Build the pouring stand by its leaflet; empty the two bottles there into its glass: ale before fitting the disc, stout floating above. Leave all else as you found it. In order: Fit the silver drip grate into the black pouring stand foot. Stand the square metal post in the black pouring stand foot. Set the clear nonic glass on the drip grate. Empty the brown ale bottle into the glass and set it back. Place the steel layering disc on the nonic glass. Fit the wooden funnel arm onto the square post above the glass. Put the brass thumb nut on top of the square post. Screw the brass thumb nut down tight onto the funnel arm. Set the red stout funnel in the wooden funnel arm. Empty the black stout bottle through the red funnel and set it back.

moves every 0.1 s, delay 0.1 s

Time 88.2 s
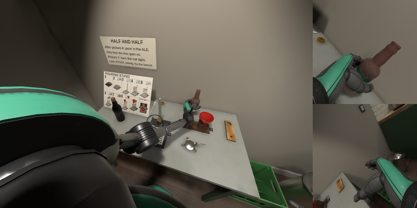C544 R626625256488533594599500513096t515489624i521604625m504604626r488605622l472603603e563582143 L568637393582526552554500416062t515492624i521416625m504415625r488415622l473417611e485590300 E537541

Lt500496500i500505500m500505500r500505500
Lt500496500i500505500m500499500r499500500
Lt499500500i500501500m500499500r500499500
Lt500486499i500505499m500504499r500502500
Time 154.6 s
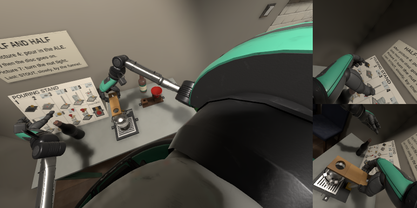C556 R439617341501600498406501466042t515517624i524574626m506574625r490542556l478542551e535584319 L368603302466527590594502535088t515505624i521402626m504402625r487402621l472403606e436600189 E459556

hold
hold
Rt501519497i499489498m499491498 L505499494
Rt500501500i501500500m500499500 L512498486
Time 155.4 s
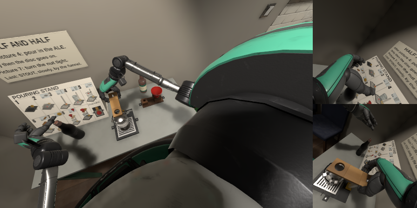C556 R439617340501600498406501466047t515514625i524575626m507576625r490543556l478542551e535584318 L376603294466527590594502535088t515505624i521402626m504402625r487402621l472403606e441599180 E459556

R508472508t500494500i500508500m500508500r500498503l500499503 L519501478
R517471516t500495500m500506500r500499503 L512500486
R527478524t500497500r500498506l501498506 L506500494
R534488529r500500504l501499503
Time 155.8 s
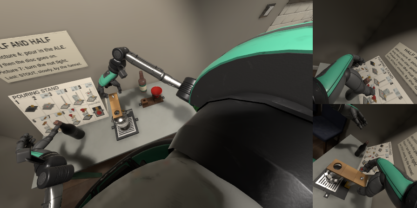C556 R442607344501600498406500467058t515510625i524582626m507583625r490542558l478541553e536581322 L384603284466527590594502535088t515505624i521402626m504402625r487402621l472403606e447597170 E459556

R539498532t500501500r500500502l500500503
R540503534r500500502l500500502
R539505534r500500502
R535505532r500500502
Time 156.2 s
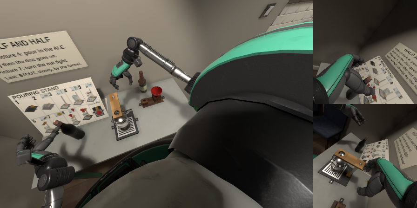C556 R457605356501600498406500467059t515510625i524584626m507583625r490541563l478540557e546578324 L385603283466527590594502535088t515505624i521402626m504402625r487402621l472403606e447597169 E459556

R526504525r500500502l501500501
R517502516
R507500507r500499501
R502500502r500499501l500499501
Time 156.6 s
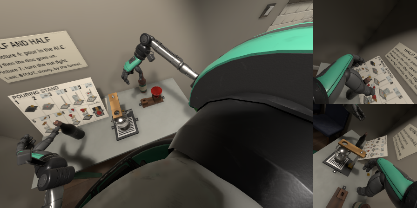C556 R469606366501600498406500467059t515510625i524584626m507583625r490541565l479540559e551576325 L385603283466527590594502535088t515505624i521402626m504402625r487402621l472403606e447597169 E459556

hold
hold
L500500500
R500503500e498505499 L500503500e500503501
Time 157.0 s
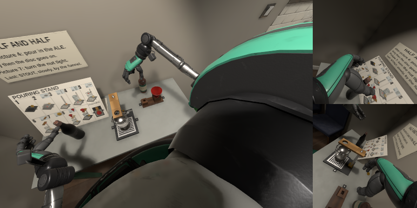C556 R469606367501600498406500466059t515510625i524584626m507583625r490540566l478539560e551575325 L385603284466527590594502535088t515505624i521402626m504402625r487402621l472403606e447597169 E459556

R500508500e498511499 L500509500e500509501
R500516500e499517500 L500515500e499516500
R500520500e500522501 L500521500e499521500
R500525500499500500500e500525501 L500525500e500523500
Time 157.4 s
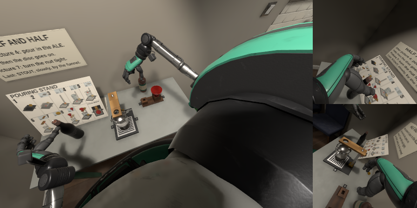C556 R469607367501600498406501467059t515510625i524584626m507583625r490540566l478539560e551576325 L385604283466527590594502535088t515505624i521402626m504402625r487402621l472403606e447597169 E459556

R500528500e501525501 L500528500e500524501
R499526500e501525501 L500526500500499499500e500523501
R500523500e501524501 L500524500e500522501
R500520500e501523502 L500520500500500500500e499521500
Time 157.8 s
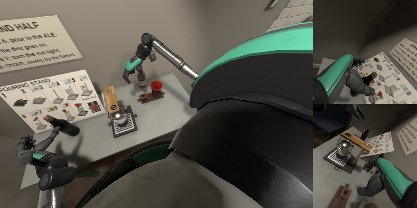C557 R471608365501600497406500467059t515510625i524584626m507583625r490540566l478539560e552576324 L386605282466527590594502535088t515505624i521402626m504402625r487402621l472403606e449596167 E459556

R500520500e501523502 L500520500e499521499
R500521500e501523502 L500521499e500521499
R500521500e501523502 L500521500e500521500
R500521500e502522502 L500521500e499521500
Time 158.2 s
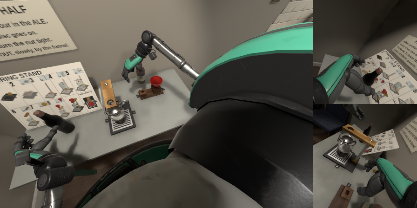C558 R472607363501600497406500467059t515510625i524584626m507583625r490540566l478539560e554576323 L387605280466527590594502535088t515505624i521402626m504402625r487402621l472403606e450596166 E459556

R500521500e502523503 L500521500e499521500
R500521500e501523503 L500521500e499521500
R500522500e501524502 L500522500e500521500
R500521500e501523503 L500521500e500521500
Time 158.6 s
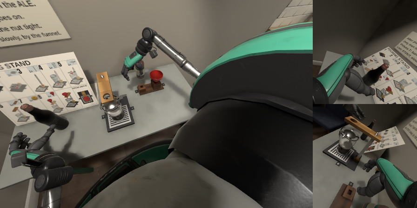C559 R474607361501600497406500467059t515510625i524584626m507583625r490540566l478539560e557576321 L389604278466527590594502535088t515505624i521402626m504402625r487402621l472403606e451594163 E459556

R501521500e502523503 L500521499e500521500
R500520500e502523503 L500521500e499521500
R500520500e502523503 L500520500e499521500
R500516500e502522504 L500516500e498521500
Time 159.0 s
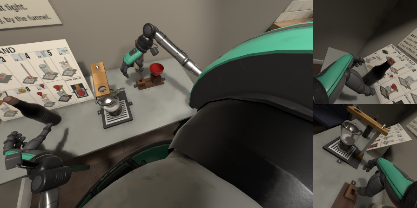C560 R476606359501600497406500467059t515510625i524584626m507583625r490540566l478539560e560576320 L392603276466527590594502535088t515505624i521402626m504402625r487402621l472403606e453593161 E459556

R500510500e503517505 L500511500e498518499
L500504500
hold
hold
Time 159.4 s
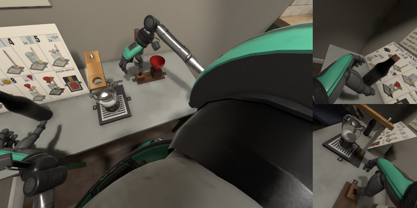C562 R479602356501600497406500467059t515510625i524584626m507583625r490540566l478539560e563574318 L394599273466528590594502535088t515505624i521402626m504402625r487402621l472403606e455592158 E459556

R501502499500500500500
hold
E501500
E514493
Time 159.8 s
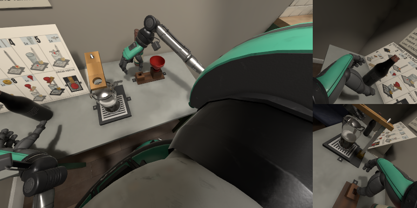C562 R479602356501600498406500467059t515510625i524584626m507583625r490540566l478539560e563574319 L394599274466527590594502535088t515505624i521402626m504402625r487402621l472403606e454592158 E459556

E542479
E576461
E604447
E616440
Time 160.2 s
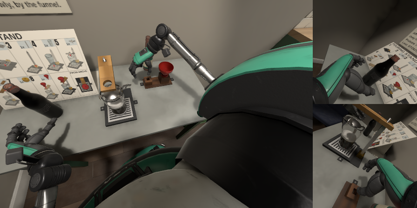C559 R495603357501600498402500479059t515510625i524584626m507583625r490540566l478539560e574575309 L400600286478527594597502523088t515505624i521402626m504402625r487402621l472403606e446593163 E466552

E608445
E580459
hold
hold
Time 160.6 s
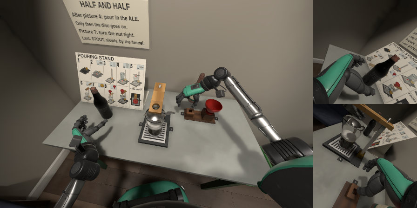C547 R549607343500600497403500523059t515510625i524584626m507583625r490540566l478539560e600579266 L433604319520527594598502479088t515505624i521402626m504402625r487402621l472403606e422596189 E492539

hold
hold
hold
hold
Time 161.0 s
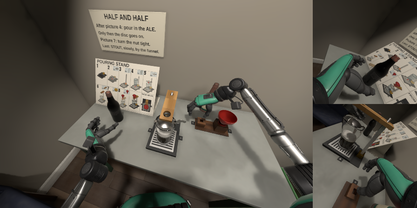C545 R557608339499600497404500530059t515510625i524584626m507583625r490540566l478539560e602580258 L440605323526527593596502472088t515505624i521402626m504402625r487402621l472403606e420597194 E496537

hold
R494501507502499500500t500505500i500496500m500495500
R487501515503498499500
R477502525507496499500i500496500m500495500
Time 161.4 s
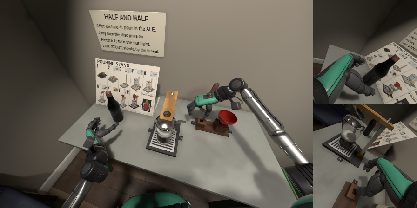C545 R557608340499600498404500529056t515511625i524583626m507582625r490540566l478539560e602580259 L440605323526527592596502472088t515505624i521402626m504402625r487402621l472403606e420597194 E496537

R470502532510495499500t500504500i500495500m500496500
R466504536513493498500t500504500
R465504536513493498500t501507499i500496499m500496499r500500499l501501499
R465506536513493498500t500501500i500499500m500499500r500501500l501500500
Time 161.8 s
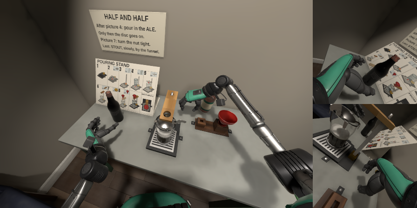C545 R546609352501599510403499522045t515517625i524577626m506576625r490540566l478539560e594581268 L440605323526527592596502472088t515505624i521402626m504402625r487402621l472403606e420597194 E496537

R466507536513493498500r500500501
R467509537513493498500r500500501
R468511537513493499500
R471512535512494499500
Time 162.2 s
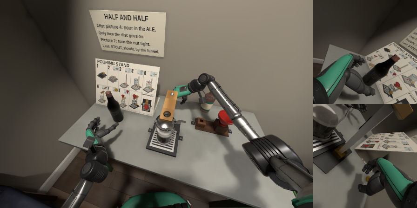C545 R532612368502596527401499512042t515518625i524576626m506575625r490540567l479539560e582580278 L440605323526527592596502472088t515505624i521402626m504402625r487402621l472403606e420597194 E496537

R474512532511494499500
R482510524509496499500
R489507515506497499500
R496504507
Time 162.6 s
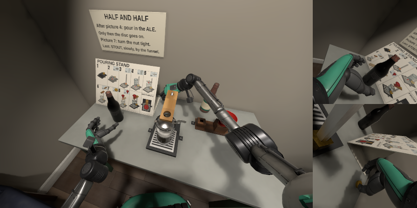C545 R522616381501591540400499504042t515518625i524576626m506575625r490540567l479539560e571577285 L440605323526527592596502472088t515505624i521402626m504402625r487402621l472403606e420597194 E496537

R498501503
hold
hold
hold
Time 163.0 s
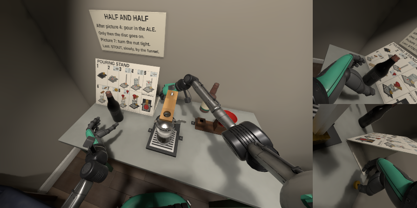C545 R520617383501590543400500503042t515518625i524576626m506575625r490540567l479539560e569576286 L440605323526527592596502472088t515505624i521402626m504402625r487402621l472403606e420597194 E496537

R505502503
R508506506501500501500
R509512509
R507517511
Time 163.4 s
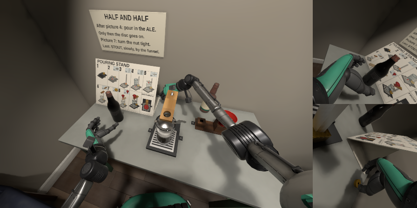C545 R522618385501590543400499503042t515518625i524576626m506575625r490540567l479539560e568576287 L440605323526527592596502472088t515505624i521402626m504402625r487402621l472403606e420597194 E496537

R504519512
R502519511
R501514508
R500508504
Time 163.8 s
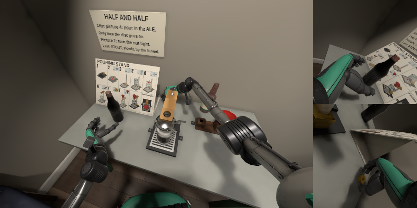C545 R524625388500590543400499503042t515518625i524576626m506575625r490540567l479539560e563573290 L440605323526527592596502472088t515505624i521402626m504402625r487402621l472403606e420597194 E496537

R500505501
R501505500
Ri501501500
hold
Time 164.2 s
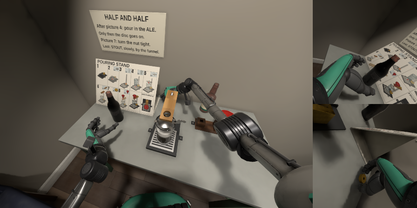C545 R524627391499590544400498503042t515518625i523575626m506575625r490540567l479539560e561571291 L440605323526527593596502472088t515505624i521402626m504402625r487402621l472403606e420597194 E496537

Rt500504500i501497500m500497500
Rt500506500i500495500m500495500
Rt500506500m500495500
Rt500505500i500495500m500495500
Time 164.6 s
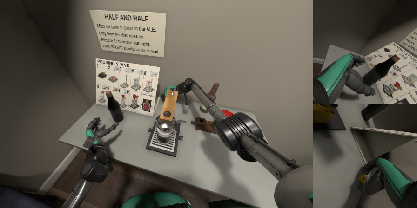C545 R524627390499590544400498503037t515521625i523574625m506572625r490540567l479539560e562571291 L440605323526527593596502472088t515505624i521402626m504402625r487402621l472403606e420597194 E496537

Rt500505500i500495500m500495500
Rt500505500i500494500m500495500
Rt500505500i500494500m500495500
Rt500500499i501493500m500500499
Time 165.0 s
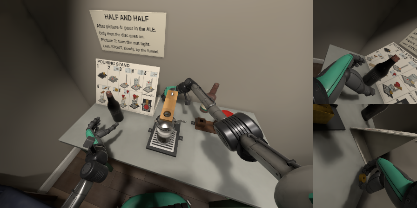C545 R524627390499590544400498503029t515526625i523572626m506567625r490540567l479539560e562571291 L440605323526527593596502472088t515505624i521402626m504402625r487402621l472403606e420597194 E496537

Ri501492499m500501499
Ri500491499
Ri500491499
Rt500499500
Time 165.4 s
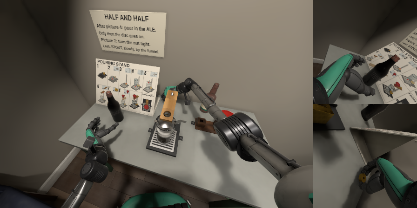C545 R524627391499590544400498503027t515526624i524568626m507567625r490540567l479539560e562571291 L440605323526527593596502472088t515505624i521402626m504402625r487402621l472403606e420597194 E496537

Rt500502500i500496499r500500499
R504506500t501509498i500494498m500496499r500500498l500501498
Rt501516496i499491497m499493498r500500497l500500497
Rt501516496i499489497m499493498r500500497l501500497
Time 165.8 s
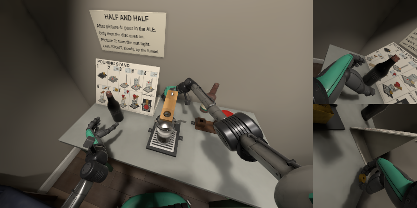C545 R524627391499590544400498503025t515527624i524566626m507567625r490540566l479539559e562571291 L440605323526527593596502472088t515505624i521402626m504402625r487402621l472403606e420597194 E496537

Rt501515496i499489497r500500497l501500497
Ri499489497m500493498r500500497
Rr500500497l500500498
Rm500493497r500500497l500500498
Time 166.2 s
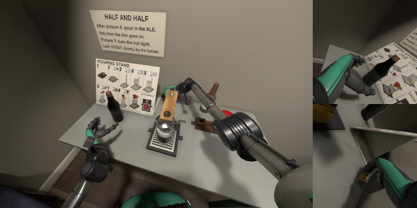C545 R524627391499590544400498503022t515529624i524565626m506566625r490540562l479539555e561571291 L440605323526527593596502472088t515505624i521402626m504402625r487402621l472403606e420597194 E496537

hold
Rr500501497l500501498
hold
hold
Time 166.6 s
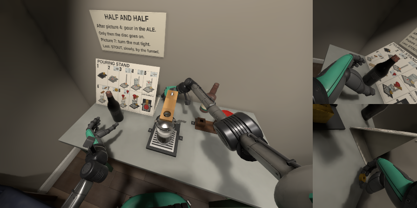C545 R524627391499590544400498503022t515528624i524565625m506565624r490540558l479540553e561571291 L440605323526527593596502472088t515505624i521402626m504402625r487402621l472403606e420597194 E496537

R503499498499501499500r500501499l500501499
R505491496499502499500
R510483488500506499500
R515477479500510499500t500510498i499493499m500496499r499501499l500501499
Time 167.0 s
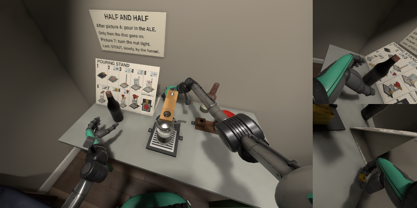C545 R525626390500590543400499504022t515528624i524564625m506565624r490541557l478541552e563572290 L440605323526527592596502472088t515505624i521402626m504402625r487402621l472403606e420597194 E496537

R523477469500515500500i499493498
R529478466500518500500t500513497i498492498m500495498r499501499
R533482465500519500500t501515496m500493498
R534483467500518500500t502516495i498491497m500493497r500501500
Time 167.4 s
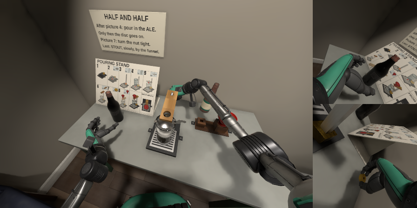C545 R532618381508590543402499520022t515528624i524564626m506566625r490542556l478542551e579582277 L440605323527527592596502472088t515505624i521402626m504402625r487402621l472403606e420597194 E496537

R529487473500515501500
R520490481500511500500
R511494490499506500500
hold
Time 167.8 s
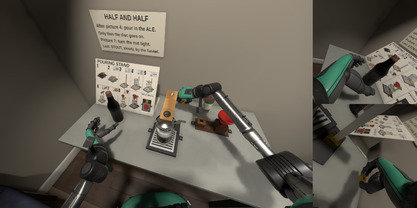C545 R545611368517590540410498543022t515528624i524564626m506565624r490543556l478542551e591585265 L440605323527527592596502472088t515505624i521402626m504402625r487402621l472403606e420597194 E496537

hold
hold
hold
R500497500 L500497500
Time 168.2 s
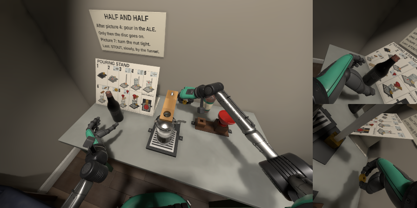C545 R546611367518590539410499544022t515528624i524564626m506565624r490543556l478542551e592584265 L440605323526527592596502472088t515505624i521402626m504402625r487402621l472403606e420597194 E496537

R500491500501500500500e502491500 L500492500e500494500
R500484500e502482499 L500485500501500500500e501488499
R500477500e501474498 L500478499e501481499
R500476499e500472499 L500476499e500479500
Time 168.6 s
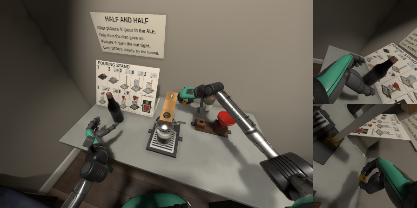C545 R546610368518590540410498544022t515528624i524564626m506565624r490543556l478542551e593584265 L440604324526527593596502472088t515505624i521402626m504402625r487402621l472403606e420598195 E496537

R500472499e500471500 L500472499e499478501
R500475500e499473499 L500475500e500479500
R500478500e499475498 L500477500e500479500
R500479500e498475498 L500479500e501479500
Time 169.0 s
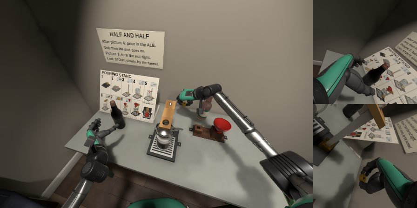C542 R545609372518590540410498544022t515528624i524564626m506565624r490543556l478542551e592583270 L439604328526526593596502472088t515505624i521402626m504402625r487402621l472403606e419600199 E496537

R500478500t502513496i499493498m500495498e499475498 L500478500e500479500
R500478500t501510497i499494498m500496498e499475499 L500478500e500479500
R500480499e499476498 L500480500e500479500
R499479500e498476498 L500479500e501479500
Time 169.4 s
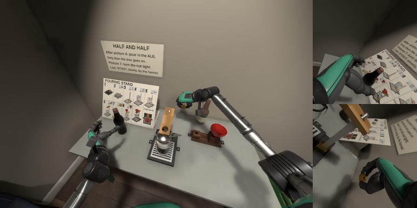C541 R545611375518590540410498544022t515528624i524564626m506565624r490543556l478542551e592583273 L439605331526526593596502472088t515505624i521402626m504402625r487402621l472403606e419601202 E496537

R499479500m500496499e498476499 L500479500e501478500
R500479500e498476499 L500478500e500478500
R500479499e499476498 L500479500e500478500
R500479499e499476499 L500479500e501478500
